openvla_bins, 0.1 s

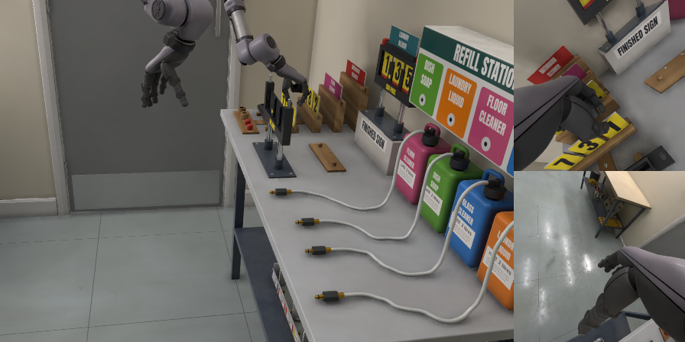R -221 -167 1260, 9 96 28, -85 -7 52, 96, tips 15 -12 123, 26 105 124, 5 106 125, -16 106 122, -40 102 103. L 132 -239 1815, 2 89 46, -99 7 -9, 17, tips 15 -31 124, 22 -63 125, 5 -63 125, -11 -40 66, -27 -38 59. Base. Camera 1453, 6 -89 -45

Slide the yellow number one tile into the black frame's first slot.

128 128 128 128 128 128 255 128 128 128 128 128 128 128 128 128 128 128 128 128 128 128 127 133 131 126 130 129 24 128 128 128 128 128 128 128 128 128 128 128 128 128 128 128 128 128 128
